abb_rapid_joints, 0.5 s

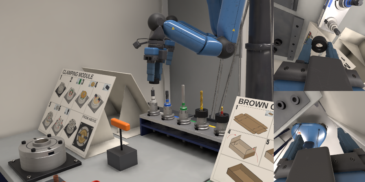R joints -8 -16 136 0 -109 -3, 347 -175 234, 18 3 -98, 20 -98 1, 94. L joints 12 4 114 -2 -113 127, 455 303 226, 9 5 -99, 64 76 9, 40. Torso joints 784. Base. Camera 556 1497 427, -2 -98 -21, -100 3 -5
T_ROB_R: MoveAbsJ [-8.4,-16.2,135.6,0.3,-108.8,-3.4], vmax, fine, tool0;
T_ROB_R: g_MoveTo 94.0;
T_ROB_L: MoveAbsJ [12.3,4.5,113.9,-1.7,-112.7,127.0], vmax, fine, tool0;
T_ROB_L: g_MoveTo 40.4;
Set_torso [784.5];
Set_base [0.0,0.0,0.0];

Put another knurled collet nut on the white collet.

T_ROB_L: MoveAbsJ [20.3,9.4,109.3,-0.2,-113.5,164.1], vmax, fine, tool0;
T_ROB_L: g_MoveTo 0.5;
Set_base [0.1,-0.1,0.0];
